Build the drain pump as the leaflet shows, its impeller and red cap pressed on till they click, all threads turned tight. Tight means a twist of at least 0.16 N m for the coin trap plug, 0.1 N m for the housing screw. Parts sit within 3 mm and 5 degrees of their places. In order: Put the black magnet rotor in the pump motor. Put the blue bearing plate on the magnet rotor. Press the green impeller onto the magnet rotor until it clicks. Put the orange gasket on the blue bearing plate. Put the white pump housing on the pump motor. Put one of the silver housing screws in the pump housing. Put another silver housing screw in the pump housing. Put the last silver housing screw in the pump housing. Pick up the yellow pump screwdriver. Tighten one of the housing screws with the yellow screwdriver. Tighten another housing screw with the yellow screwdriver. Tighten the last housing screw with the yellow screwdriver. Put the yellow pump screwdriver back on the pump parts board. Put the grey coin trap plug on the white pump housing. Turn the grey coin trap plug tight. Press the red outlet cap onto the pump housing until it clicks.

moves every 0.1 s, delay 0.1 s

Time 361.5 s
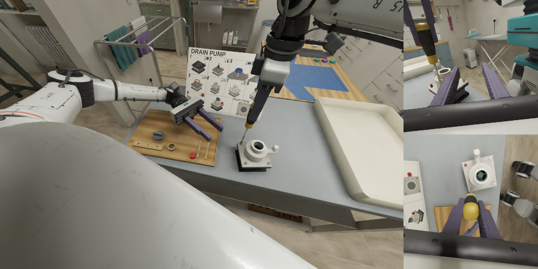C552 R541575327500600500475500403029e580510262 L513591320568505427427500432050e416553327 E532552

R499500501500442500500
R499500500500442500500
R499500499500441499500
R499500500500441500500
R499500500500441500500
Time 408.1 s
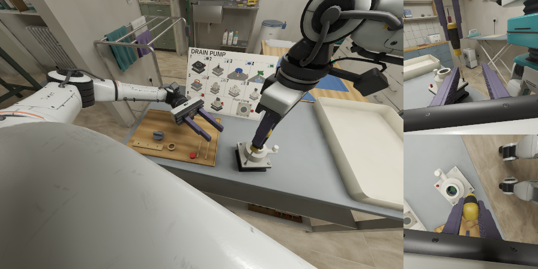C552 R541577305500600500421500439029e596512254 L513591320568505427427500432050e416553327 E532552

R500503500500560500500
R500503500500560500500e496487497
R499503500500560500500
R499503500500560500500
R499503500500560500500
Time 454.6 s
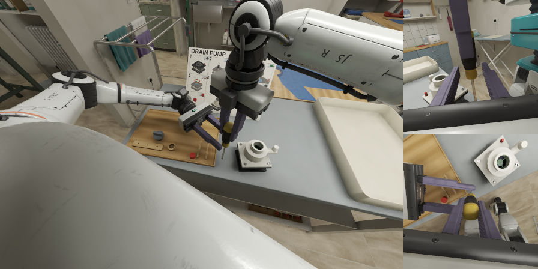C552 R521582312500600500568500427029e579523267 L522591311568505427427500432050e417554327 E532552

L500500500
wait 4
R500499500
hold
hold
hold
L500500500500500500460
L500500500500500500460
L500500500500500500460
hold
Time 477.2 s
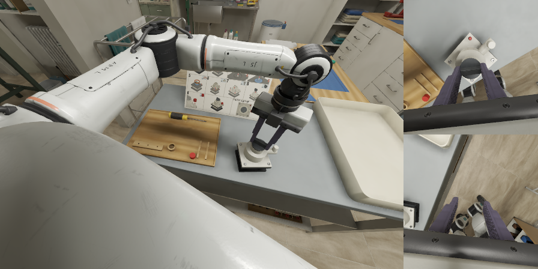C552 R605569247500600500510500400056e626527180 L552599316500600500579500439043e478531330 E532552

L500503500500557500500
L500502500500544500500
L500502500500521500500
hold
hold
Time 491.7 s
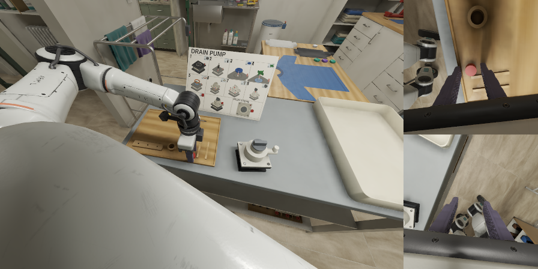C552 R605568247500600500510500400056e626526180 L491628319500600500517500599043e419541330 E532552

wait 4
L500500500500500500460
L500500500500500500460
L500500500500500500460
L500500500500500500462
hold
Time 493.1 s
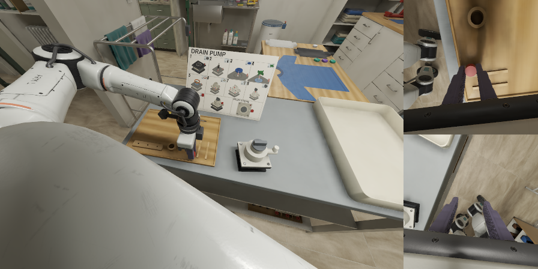C552 R605568247500600500510500400056e626526180 L491623319500600500517500598024e418540330 E532552

Re500500499 L505447499500501500500e502476501
L512444499500501500500
L523446499500502501500
L533452498499502501500
L544463498
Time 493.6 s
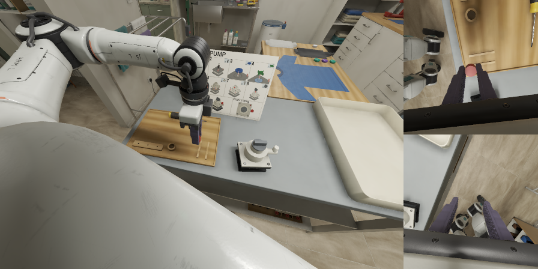C552 R605568247500600500510500400056e626526180 L498594319500600500520500598024e422529332 E532552

L553476498500502500500
L558488497e558489504
L560496497501501499500e559492499
L561500497501502499500e557497495
L561502497500502499500e557499490
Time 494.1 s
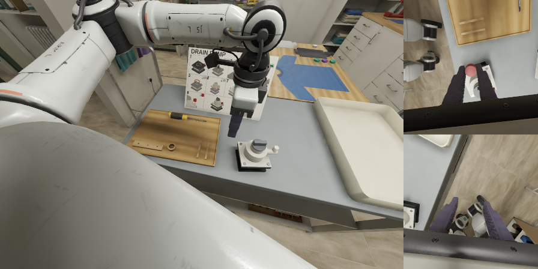C552 R605569247500600500510500400056e626526180 L525585318499600500523500597024e453521335 E532552

L561504497
L561507498501501498500
L558515498501502498500
L552524499501502499500
L538528500
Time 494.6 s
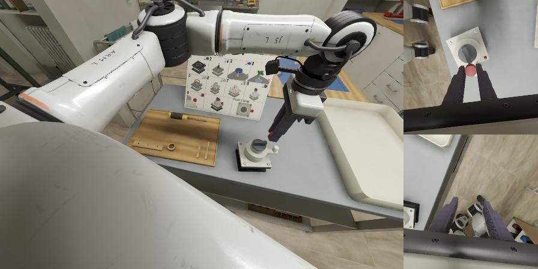C552 R605569247500600500510500400056e626526180 L561589316499600499526501597024e484523326 E532552

L520526501501501498500
L508519502
hold
L500502501
hold
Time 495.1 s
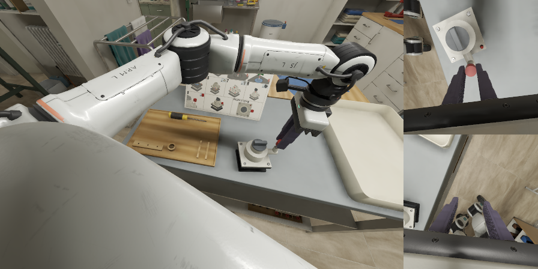C552 R605569247500600500510500400056e626526180 L569598316500600500527500596024e494529320 E532552

hold
L499505500
L499510500
L500514500
L500514500
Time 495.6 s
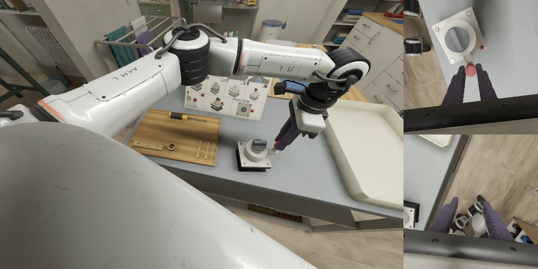C552 R605569247500600500510500400056e626526180 L569601316500600500527500596024e494530321 E532552

L500512500
L500508500
L500504500
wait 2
L500505500
L500508500
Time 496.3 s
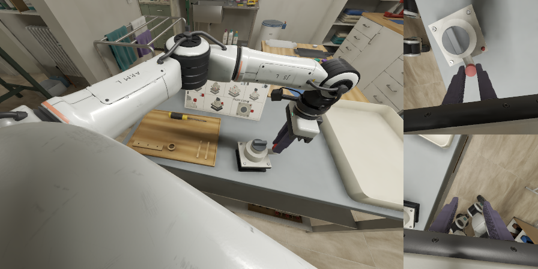C552 R605569247500600500510500400056e626526180 L569605316500600500527500596024e494533321 E532552

L500510500
L500511500
L500511500
L500510500
L500507500
L500503500
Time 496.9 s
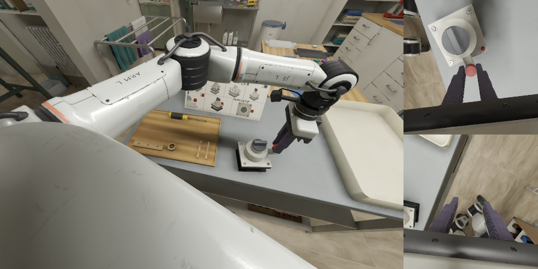C552 R605569247500600500510500400056e626527180 L569606316501600500527499596024e494533321 E532552

hold
hold
hold
L500502500500500501510
hold
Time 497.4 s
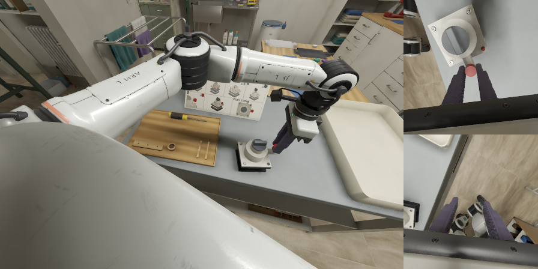C552 R605568247500600500510500400056e626526180 L569606316501600500527500596024e494533321 E532552

hold
hold
L500498500
L500494500
L500490500
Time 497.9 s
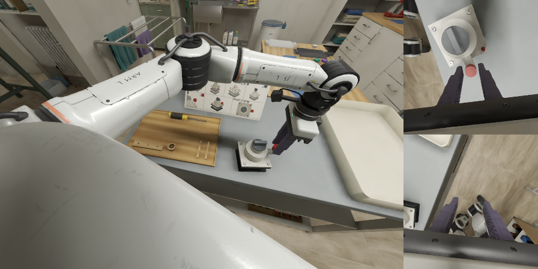C552 R605568247500600500510500400056e626526180 L569606316500600500527500596034e494533320 E532552

L500490500
L500493500
hold
L500499500
hold
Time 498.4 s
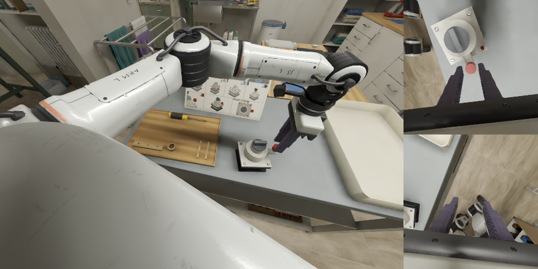C552 R605569247500600500510500400056e626526180 L569602316500600500527500596034e494531320 E532552

hold
L500500500500500500466
hold
hold
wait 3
L500502500
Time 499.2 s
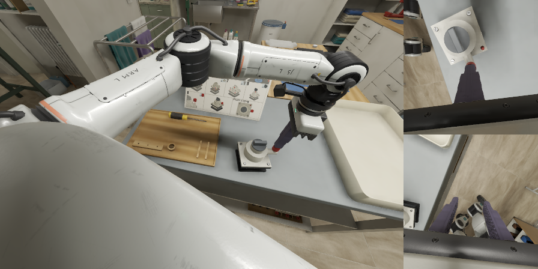C552 R605569247500600500510500400056e626526180 L569602316500600500527500596000e494531320 E532552

L500506500
L500506500
L500503500
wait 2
L500507500
L500511500
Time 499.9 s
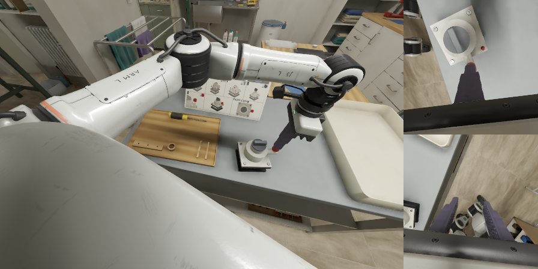C552 R605569247500600500510500400056e626526180 L569603316500600500527500596000e494532320 E532552

L500514500
L500517500
hold
L500516500
L500511500
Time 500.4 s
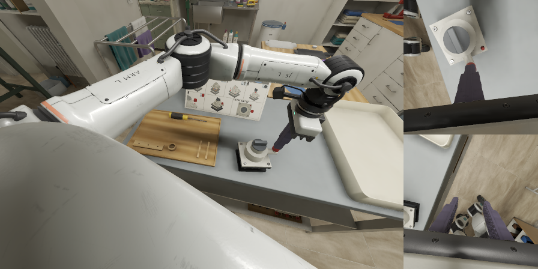C552 R605569247500600500510500400056e626527180 L570604317500600501527499596000e495532321 E532552

L500505500
L500504500
hold
hold
hold
L500510500
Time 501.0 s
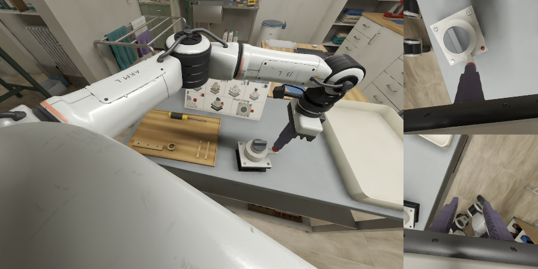C552 R605568247500600500510500400056e626526180 L569603316500600500527500596000e494532320 E532552

L500516500
L500521500
L500524500
L500525500
L499523500
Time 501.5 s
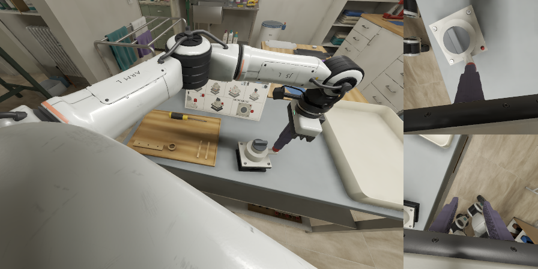C552 R605569247500600500510500400056e626527180 L570604317501600501527499596000e495532321 E532552

L498515500
L498506500
L500504500
L500504500
hold
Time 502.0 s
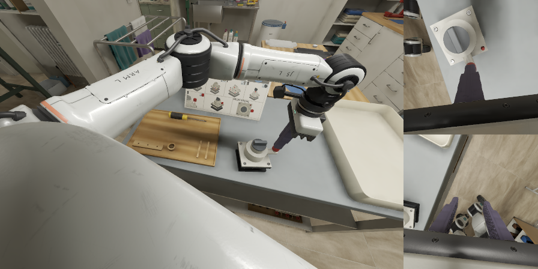C552 R605568247500600500510500400056e626526180 L569603316500600500527500596000e494531320 E532552

hold
L500501500500500500538
L500499500
hold
L500499500
hold
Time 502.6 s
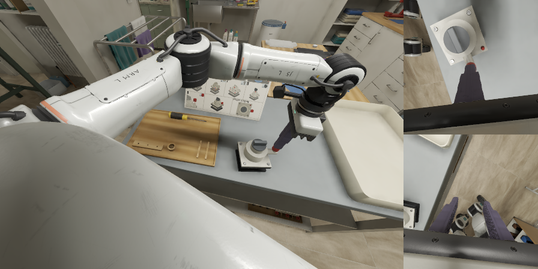C552 R605568247500600500510500400056e626526180 L569603316500600500527500596001e494531320 E532552

hold
hold
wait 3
L500503500
L500505500
L500507500
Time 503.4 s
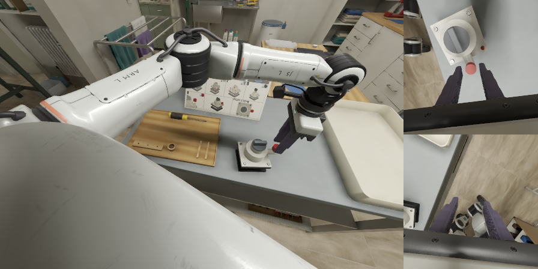C552 R605568247500600500510500400056e626526180 L569603316500600500527500596038e494532320 E532552

L500506500
L500504500
hold
hold
hold
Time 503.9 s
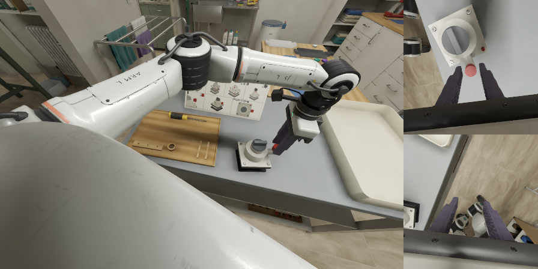C552 R605569247500600500510500400056e626526180 L569606316500600500527500596038e494533320 E532552

L500500500500500500462
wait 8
L500499500
hold
hold
L500498500
hold
hold
L500499500500500500521
L500500500
hold
hold
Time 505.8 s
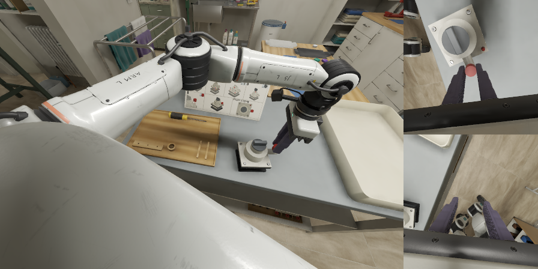C552 R605569247500600500510500400056e626526180 L569606316500600500527500596024e494533320 E532552

hold
L500499500
L500492500
L499482500
L495467500
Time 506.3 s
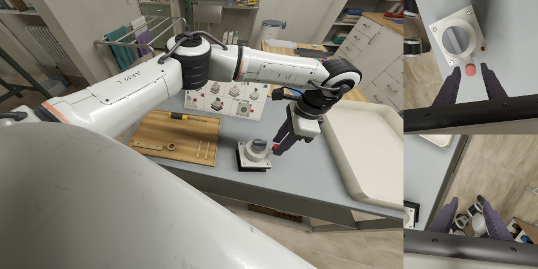C552 R605569247500600500510500400056e626526180 L569604316500600500527500596045e494532320 E532552

L489457501
L472461503
L456471505499500500500
L446482506
L443489506
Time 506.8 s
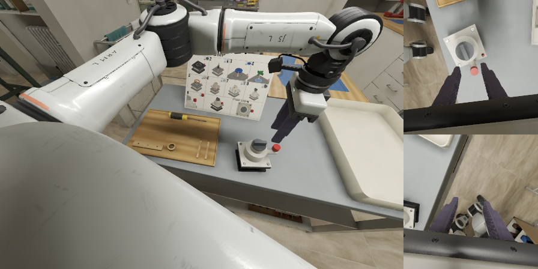C552 R605569247500600500510500400056e626526180 L557585317501600500527499596045e482522327 E532552

L445493506
L449495506
L461497504
L475498502
L488499501
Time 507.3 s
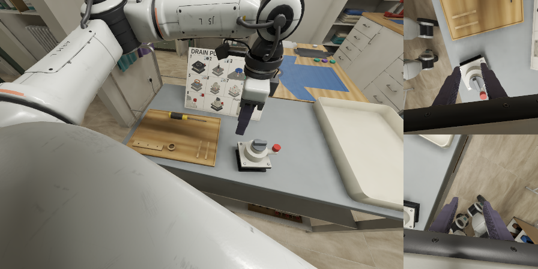C552 R605569247500600500510500400056e626526179 L530581320501600500527499596045e456521334 E532552

hold
hold
L500501500
hold
hold
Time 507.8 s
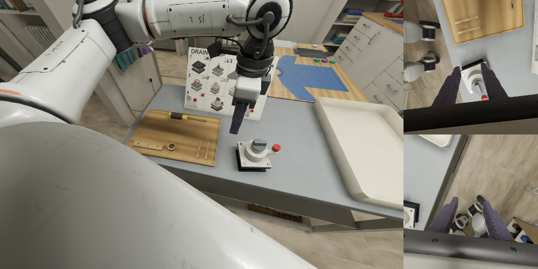C552 R605569247500600500510500400056e626526180 L527581320500600500527500596045e453521335 E532552

hold
hold
hold
hold
hold
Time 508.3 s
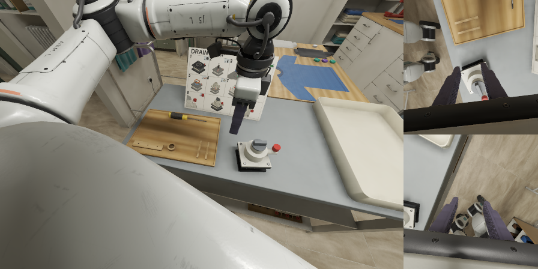C552 R605569247500600500510500400056e626526180 L527581320500600500527500596045e453521335 E532552

hold
hold
hold
hold
hold
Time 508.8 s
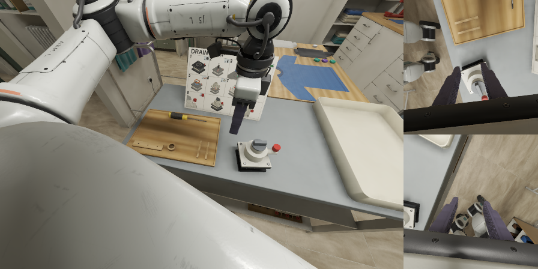C552 R605569247500600500510500400056e626526180 L527581320500600500527500596045e453521335 E532552

done
